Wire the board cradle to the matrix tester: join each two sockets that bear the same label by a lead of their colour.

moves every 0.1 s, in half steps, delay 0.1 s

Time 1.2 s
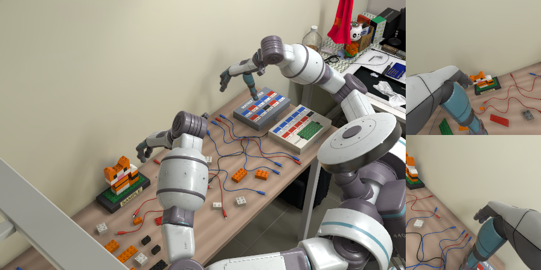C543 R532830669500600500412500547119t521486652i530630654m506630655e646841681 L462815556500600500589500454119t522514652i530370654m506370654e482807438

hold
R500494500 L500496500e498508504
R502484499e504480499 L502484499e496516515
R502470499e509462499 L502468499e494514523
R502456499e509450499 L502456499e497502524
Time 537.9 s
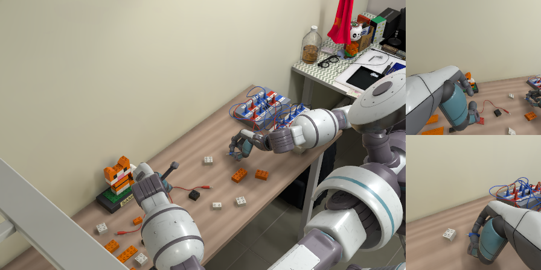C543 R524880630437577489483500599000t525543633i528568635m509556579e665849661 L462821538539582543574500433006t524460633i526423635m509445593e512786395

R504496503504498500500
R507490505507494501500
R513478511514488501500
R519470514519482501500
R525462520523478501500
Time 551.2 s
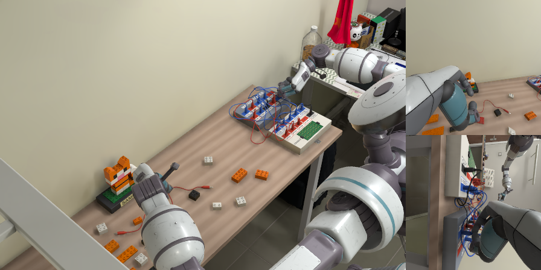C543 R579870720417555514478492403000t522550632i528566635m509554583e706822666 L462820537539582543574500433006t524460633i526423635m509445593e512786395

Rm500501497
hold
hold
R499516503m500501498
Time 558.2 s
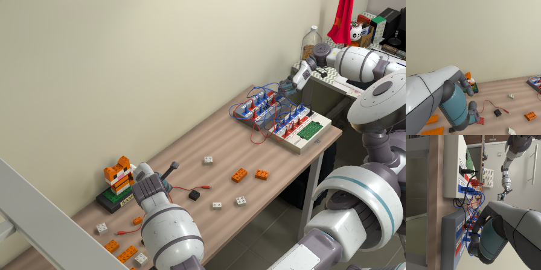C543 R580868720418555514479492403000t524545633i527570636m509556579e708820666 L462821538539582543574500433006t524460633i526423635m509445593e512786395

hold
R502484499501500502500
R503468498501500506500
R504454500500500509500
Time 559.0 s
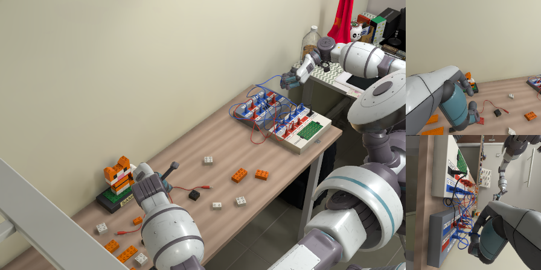C543 R583857722414549514479491403000t524545633i527570636m509556579e712817665 L462821538539582543574500433006t524460633i526423635m509445593e512786395

R534498532
R534504532
R532510528i501493496
R519524517t501507497
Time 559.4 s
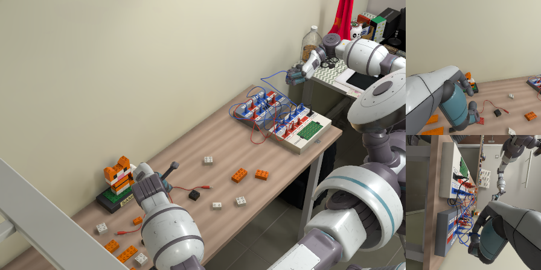C543 R590857728414549514479491403000t524545633i527570636m509556579e712816665 L462821538539582543574500433006t524460633i526423635m509445593e512786395

R506538506
R500546500
R500546500
R495540496
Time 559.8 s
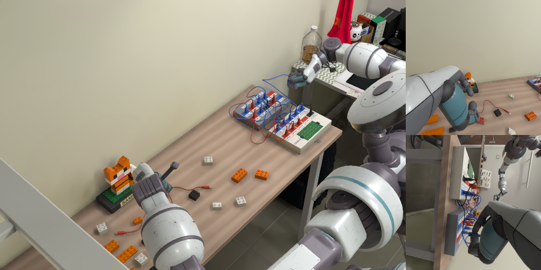C543 R591866729414549514479491403000t524545633i527570636m509556579e711820665 L461821538539582543574500433006t524460633i526423635m509445593e512786395

R491530491
R483516486502500499500
R479506482
R477500479
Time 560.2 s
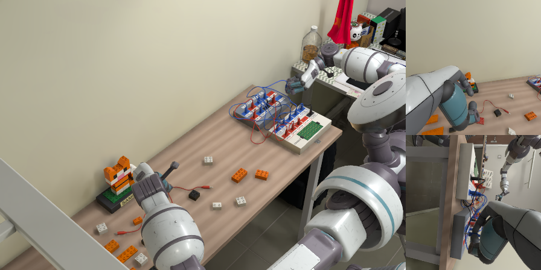C543 R588870726414549514479492403000t524545633i527570636m509556579e710822665 L462821538539582543574500433006t524460633i526423635m509445593e512786395

R479500479
R479500479
R479500482
R481498483
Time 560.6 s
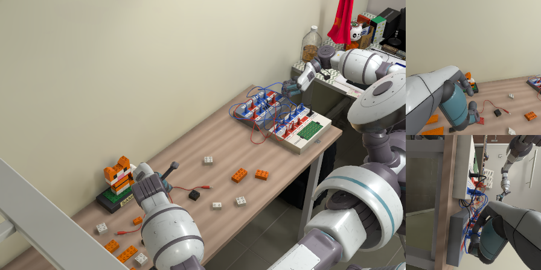C543 R583871722414549514479492403000t524545633i527570636m509556579e710822665 L462821538539582543574500433006t524460633i526423635m509445593e512786395

R486498487
R491500491
R493500492
hold
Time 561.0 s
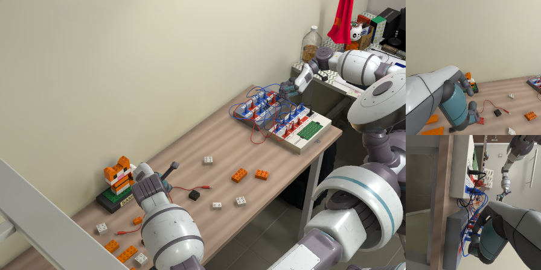C543 R581870720414549514479492403000t524545633i527570636m509556579e710822665 L462821538539582543574500433006t524460633i526423635m509445593e512786395

hold
R500500500
hold
hold
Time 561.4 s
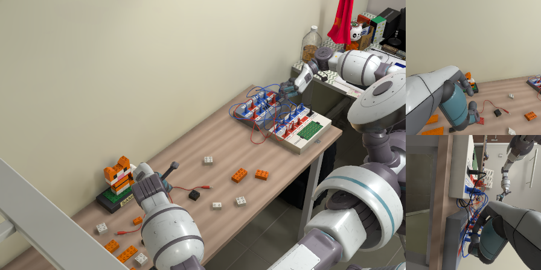C543 R581870720414549514479492403000t524545633i527570636m509556579e710822665 L462821538539582543574500433006t524460633i526423635m509445593e512786395

R498502501498500501500
R499504503497500502500
R506504510
R512502518
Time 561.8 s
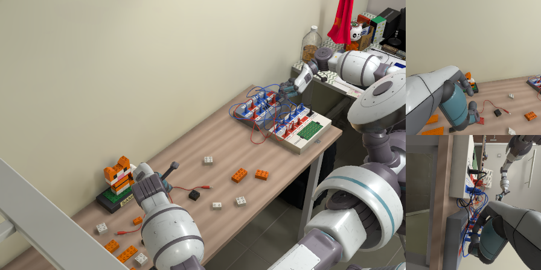C543 R581871720414549513479490403000t524545633i527570636m509556579e709823665 L461821538539582543574500433006t524460633i526423635m509445593e512786395

R514502522
R516502521
R517500523
R517500523
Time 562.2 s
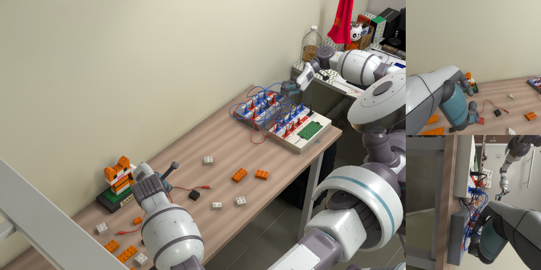C543 R584871725414548513479490403000t524545633i527570636m509556579e708823665 L462821538539582543574500433006t524460633i526423635m509445593e512786395

R517502523
R518502520
R513502516e497492504
R506500506
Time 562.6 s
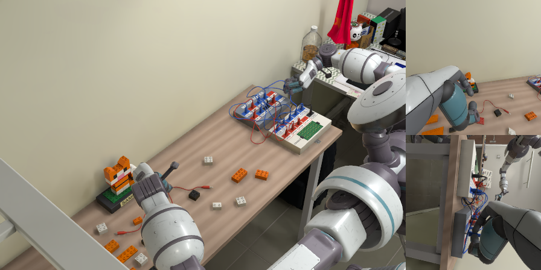C543 R588871729414548513479490403000t524545633i527570636m509556579e707823666 L462821538539582543574500433006t524460633i526423635m509445593e512786395

R496496493
R488494482
R483494477
R483496477
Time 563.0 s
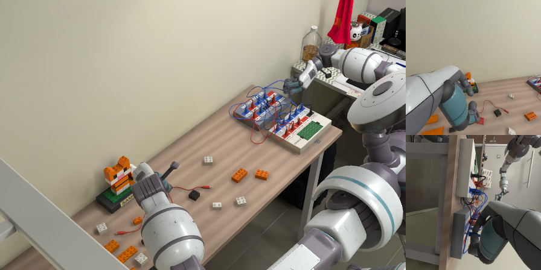C543 R586870726414549514479490403000t524545633i527570636m509556579e708822665 L462821538539582543574500433006t524460633i526423635m509445593e512786395

R484498479
R487500480
R488500482
R486500483
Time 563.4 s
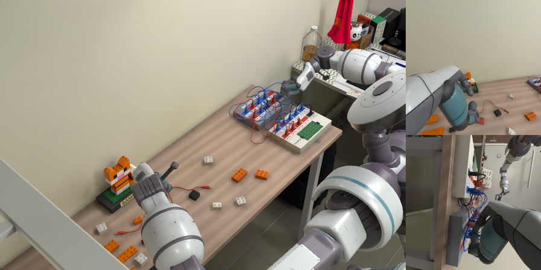C543 R583870722414549514479490403000t524545633i527570636m509556579e709822665 L461821538539582543574500433006t524460633i526423635m509445593e512786395

R487500484
R491500487
R496500493
R498498497
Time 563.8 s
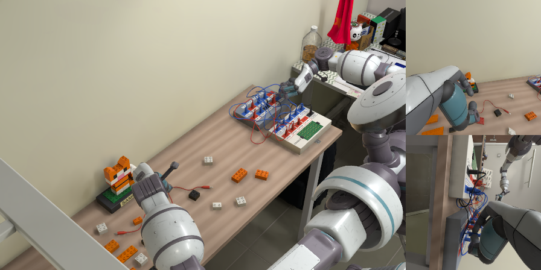C543 R580870719414549514479490403000t524545633i527570636m509556579e710822665 L461821538539582543574500433006t524460633i526423635m509445593e512786395

hold
hold
E498500
E481500
E454500
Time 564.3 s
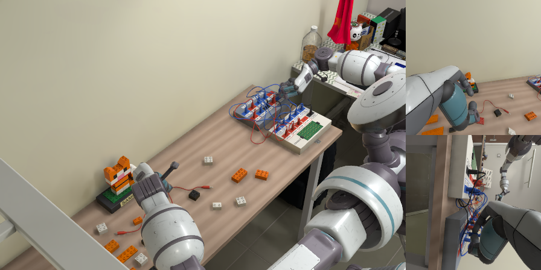C543 R580870719414549514479490403000t524545633i527570636m509556579e709822665 L462821538539582543574500433006t524460633i526423635m509445593e512786395

E427500
E415500
E427500
hold
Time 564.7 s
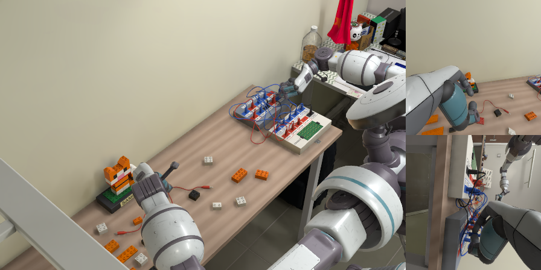C543 R580870719414549514479490403000t524545633i527570636m509556579e709822665 L462821538539582543574500433006t524460633i526423635m509445593e512786395

hold
hold
hold
hold
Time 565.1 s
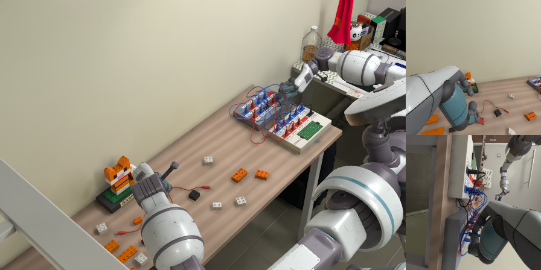C543 R580870719414549514479490403000t524545633i527570636m509556579e709822665 L462821538539582543574500433006t524460633i526423635m509445593e512786395

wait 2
R500494500
R500488500500498500500
R500482500501494498500
R502484501501486498500
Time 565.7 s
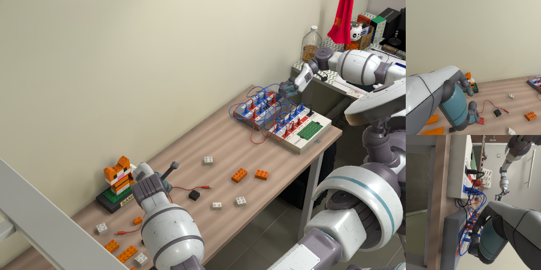C543 R580868719414549513480490402000t524545633i527570636m509556579e709821665 L462821538539582543574500433006t524460633i526423635m509445593e512786395

R502492507500476500500
R504500511500468500500t502507496
R506504512498464499500t502508496i501492496
R506502512500462497500t502509495i502491495
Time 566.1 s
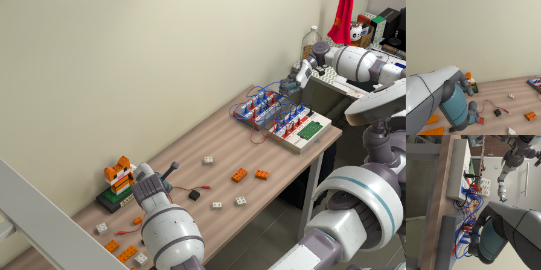C543 R582867720413549497498491400000t524545633i527570636m509556579e697824668 L462821538539582543574500433006t524460633i526423635m509445593e512786395

R503502510501466498500t502509496
R502500507500474500500
R500502503500486500500
hold
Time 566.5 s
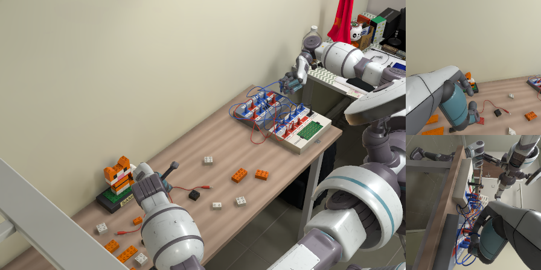C543 R583867721415548478520490402000t524545633i528570636m509556579e683824671 L461821538539582543574500433006t524460633i526423635m509445593e512786395

Rt501508496i501492496
R502498501
Rt501506497i501493497
R497506500
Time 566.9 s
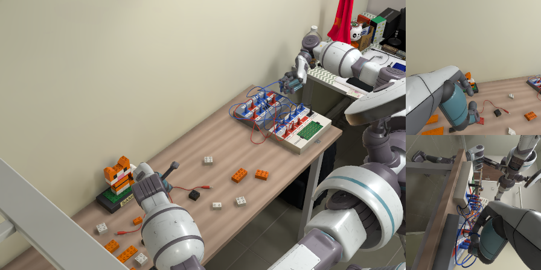C543 R583867721416549477520490403000t524545633i527570636m509556579e683824671 L462820538539582543574500433006t524460633i526423635m509445593e512786395

R494514501
R492518504
R492518507501498498500
R499512514501494498500
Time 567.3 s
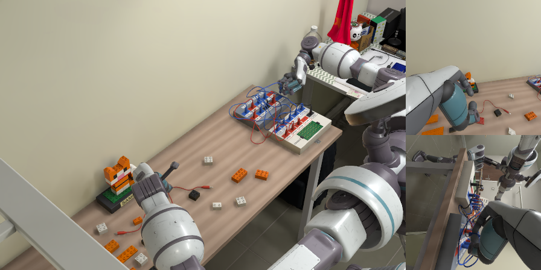C543 R581870722416549477521490403000t524545633i527569636m509556579e679825671 L462821538539582543574500433006t524460633i526423635m509445593e512786395

R506506522500492500500
R510504526500492500500t502508497
R510504523501492498500t502508496i502492496
R510506520t502509496i502491495
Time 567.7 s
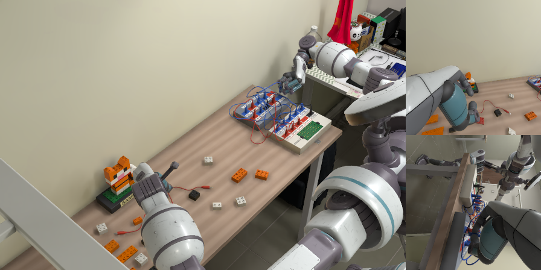C543 R583871726417549473526491404000t524545633i527569636m509556579e668824672 L461821538539582543574500433006t524460633i526423635m509445593e512786395

R508512519500498500500
R506518515498500499500e455484505
R508514516e461470508
R505498509501500498500e493474505
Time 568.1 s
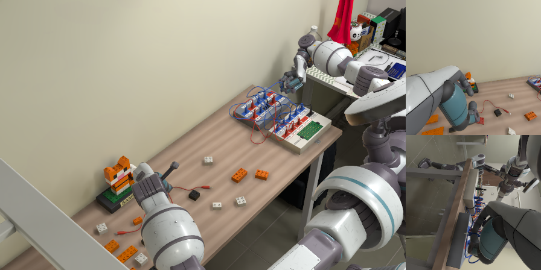C543 R585874729418549471528490404000t524545633i528569636m509556579e659820673 L462821538539582543574500433006t524460633i526423635m509445593e512786395

R501488496e528486504
R497482485
R496482479
R492486478
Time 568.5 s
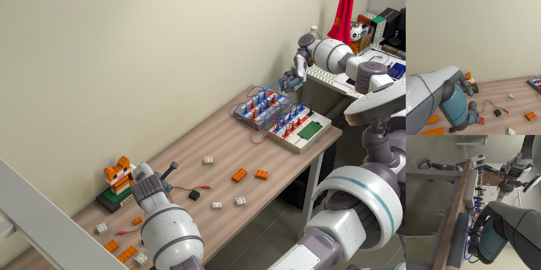C543 R585871728418549471527490404000t524545633i528569636m509556579e667818674 L462820538539582543574500433006t524460633i526423635m509445593e512786395

R489492476
R490498477
R492500478
R493500479
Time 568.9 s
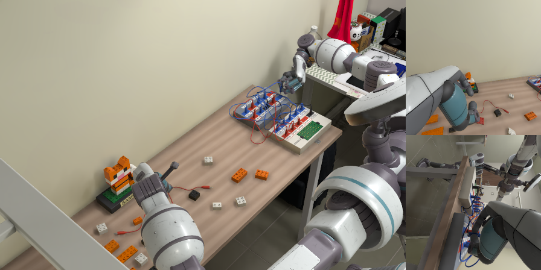C543 R583870723418550472527490404000t524545633i528569636m509556579e674818673 L461821538539582543574500433006t524460633i526423635m509445593e512786395

R492498478
R494500482
R494500488
R496500492
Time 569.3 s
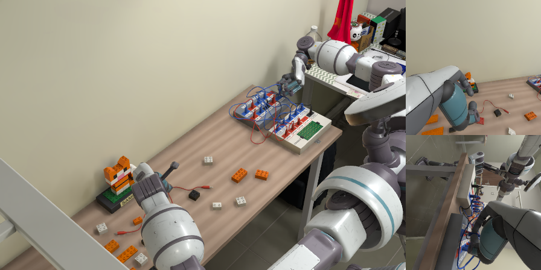C543 R581870719418550472527490404000t524545633i528569636m509556579e677818673 L462821538539582543574500433006t524460633i526423635m509445593e512786395

hold
hold
hold
R498502499500500503500
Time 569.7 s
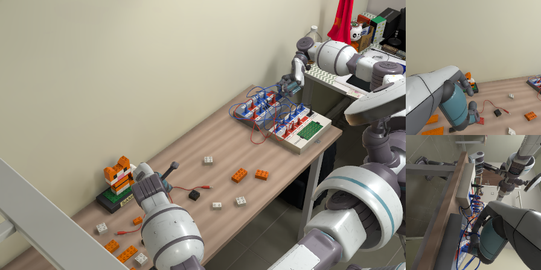C543 R581870719418549471527490404000t524545633i528569636m509556579e678818673 L462821538539582543574500433006t524460633i526423635m509445593e512786395

R497506498502500504500
R498508499
R498508499
R500508500
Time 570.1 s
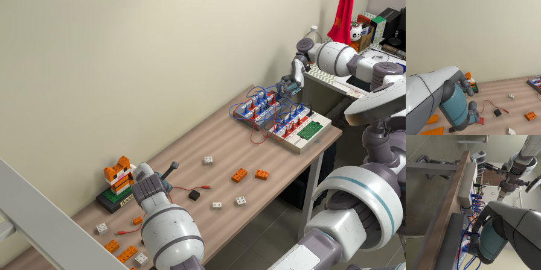C543 R580871718417548472528492404000t524545633i528569636m509556579e678819673 L462821538539582543574500433006t524460633i526423635m509445593e512786395

R500508500
hold
Rt501507497i501493496
Rt501508497i501492496
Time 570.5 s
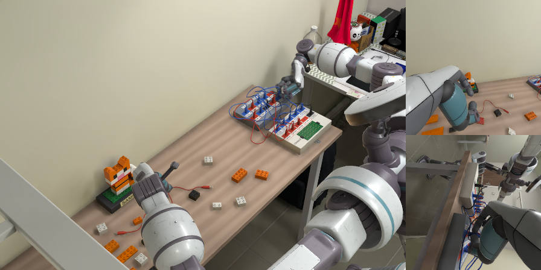C543 R580872718417548472528492404000t524545633i528569636m509556579e678819673 L462821538539582543574500433006t524460633i526423635m509445593e512786395

Rt501509496i501491495
Rt501506497i501494497
Rt501507496i501493496
hold
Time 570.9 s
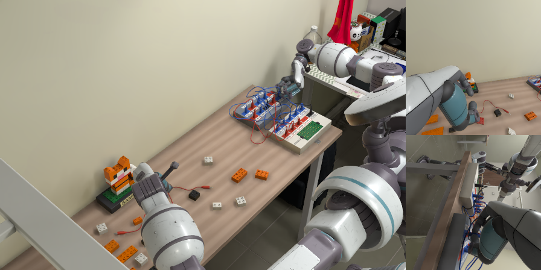C543 R580872718417548472528492404000t524545633i527569636m509556579e678819673 L462821538539582543574500433006t524460633i526423635m509445593e512786395

R498502499t501508497
R500504500
R500508500i502492496
R500510500t502510495i502490495
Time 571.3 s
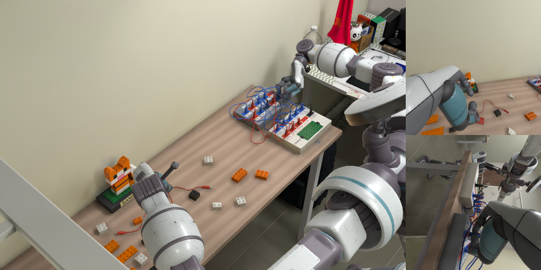C543 R580873718417548472528492404000t523545633i527569636m509556579e677820673 L462820538539582543574500433006t524460633i526423635m509445593e512786395

R499510502t502512495i502489494
R499510502t502513494i502488493
Rt503515493i503486492
Rt503516492i503485491
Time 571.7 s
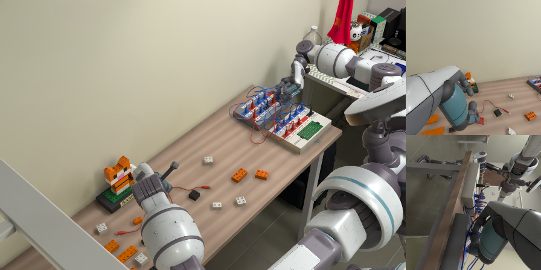C543 R580874718417548472528492404000t523545633i528569636m509556579e677820673 L462821538539582543574500433006t524460633i526423635m509445593e512786395

hold
hold
hold
hold
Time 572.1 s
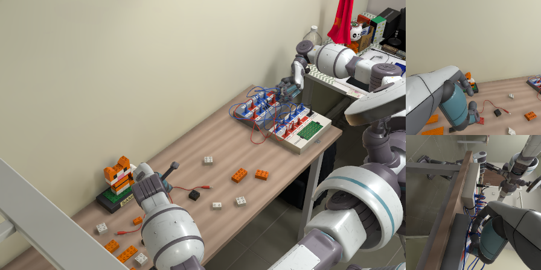C543 R580874718417548472528492404000t523546633i530569636m509556579e677820673 L462821538539582543574500433006t524460633i526423635m509445593e512786395

hold
hold
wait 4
R500508500
R499512502
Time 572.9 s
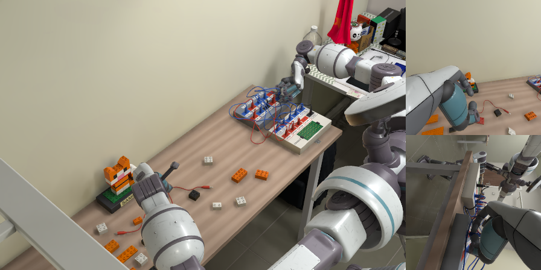C543 R580874718417548472528492404000t522546633i530569636m509556579e677820673 L462820538539582543574500433006t524460633i526423635m509445593e512786395

R500516503
R500518503
R500520503
R500518503
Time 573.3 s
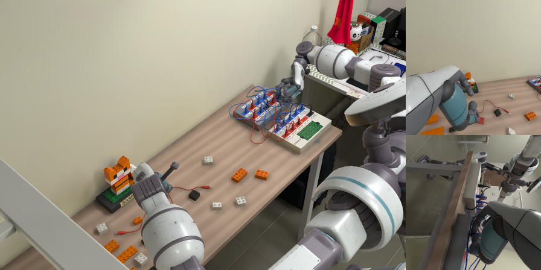C543 R580876719417548472528492404000t521546633i530569636m509556579e675821673 L462820537539582543574500433006t524460633i526423635m509445593e512786395

hold
R500514503
R500514503500500500500
hold
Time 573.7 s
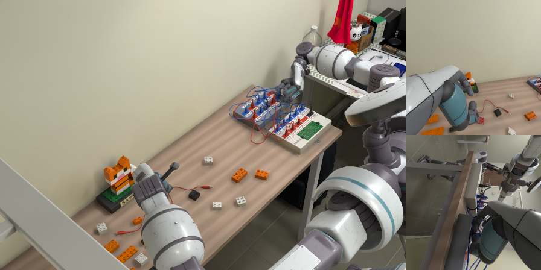C543 R580876719417548472528491404000t521546633i530570636m509556579e675821672 L462820537539582543574500433006t524460633i526423635m509445593e512786395

hold
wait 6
R500506500
R500500500
R498498499t504511495i500489493m500499503
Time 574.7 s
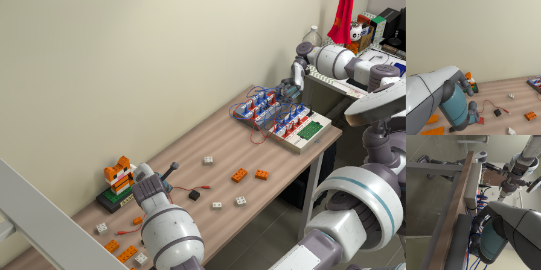C543 R580876719417548472528491404000t522546633i530569636m509556579e676821673 L462821538539582543574500433006t524460633i526423635m509445593e512787395

Rt503502498i498498496m500500507
Rt502495500i497505498m500497510
Rt502494500i497507499m500499510
Rt501495501i497507501m500500507
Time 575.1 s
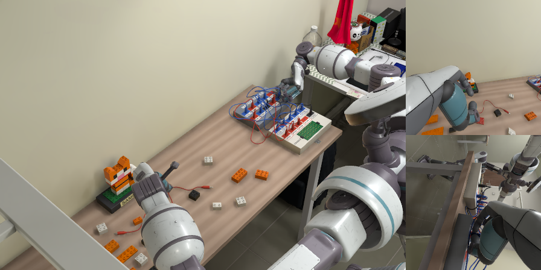C543 R580876718417548472528491404001t524542633i528574634m509553589e676821673 L462820538539582543574500433006t524460633i526423635m509445593e512786395

Ri499503501
hold
Rt500501500
Rt500501500
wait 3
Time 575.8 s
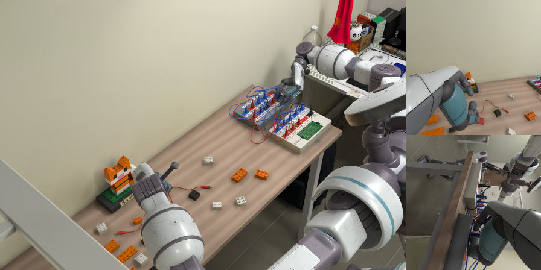C543 R580876718417548472528492404005t524540634i527577635m509554593e676821673 L461821538539582543574500433006t524460633i526423635m509445593e512786395

R499490502
R497480500
R497472500
R496472499t500502500i500498500
R494476501t500505500i500495500
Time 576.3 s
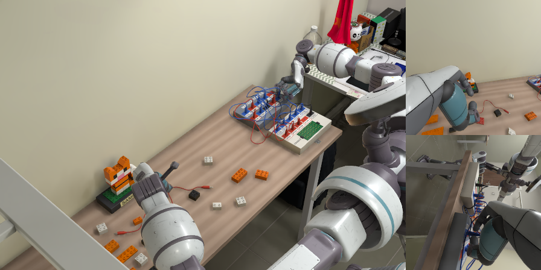C543 R580871719417548472528492404005t524540633i527577635m509554593e677819673 L462821538539582543574500433006t524460633i526423635m509445593e512786395

R497484500
R497492500t500504500i501495500
Rt500503500i501495500
R500500500t500503500i501495500
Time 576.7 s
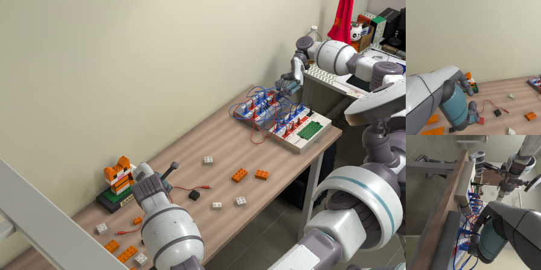C543 R579868719417548472528492404000t524545634i527571636m509554593e677818673 L462821538539582543574500433006t524460633i526423635m509445593e512786395

Rt500504500i500495500
Rt500504499i500495499
Rt500505499i501495498
R500504500t500502499i500499499
R499508502t500505497i501495497m500500499
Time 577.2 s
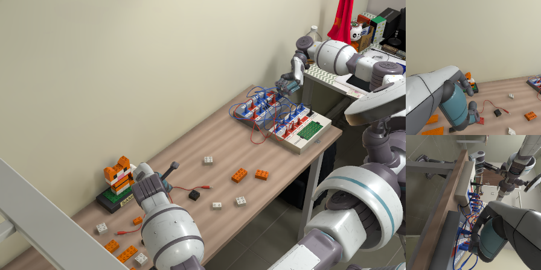C543 R579868719417548472528492404000t524548634i528567636m509554593e677818673 L462821538539582543574500433006t524460633i526423635m509445593e512786395

R497512500t501508496i502492496m500499496
R497516500t502509495i502490495
R500520500t502510495i502489495m500500496
R499520502t502511494i502489494m500500496
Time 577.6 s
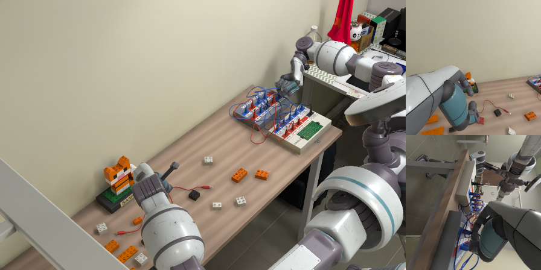C543 R579870718417548472528492404000t524550633i528566635m509553589e677819673 L462820537539582543574500433006t524460633i526423635m509445593e512786395

R499524502t503512494i502487493m500500496
R498528503t504513493i501486492m500500496
R499532504t504513493i501486492m500500496
R498532503m500500496
